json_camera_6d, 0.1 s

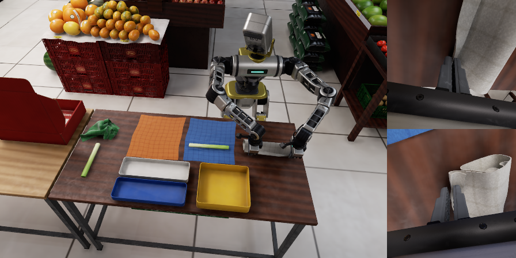R 317 131 1449, 1 56 83, 11 -83 55, 8. L 539 148 1434, 2 56 83, 10 -83 55, 2. Base. Camera 1159, 0 -69 -72
{"right": {"position": [0.317, 0.131, 1.449], "rotation": [-0.994, -0.080, 0.070, 0.105, -0.827, 0.552], "gripper": 0.008}, "left": {"position": [0.539, 0.148, 1.434], "rotation": [-0.995, -0.072, 0.069, 0.098, -0.828, 0.553], "gripper": 0.002}, "base": [0.000, 0.000, 0.000]}

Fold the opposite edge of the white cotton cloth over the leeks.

{"right": {"position": [0.317, 0.133, 1.448], "rotation": [-0.994, -0.080, 0.070, 0.106, -0.822, 0.559], "gripper": 0.007}, "left": {"position": [0.538, 0.150, 1.433], "rotation": [-0.995, -0.071, 0.070, 0.098, -0.823, 0.560], "gripper": 0.003}, "base": [0.000, 0.000, 0.000]}
